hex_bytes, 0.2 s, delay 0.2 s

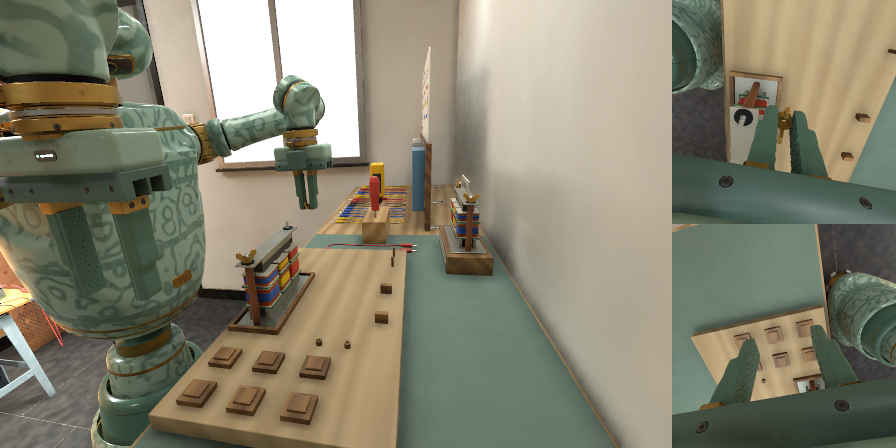R -193 112 247, 0 100 0, -97 0 23, 49. L -69 154 674, 2 100 -1, 95 -2 -32, 13. Base. Camera 348, -2 29 96, 100 7 0

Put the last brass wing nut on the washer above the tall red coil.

8008008008008008008D57CD7A98648088067D0EE9800800800
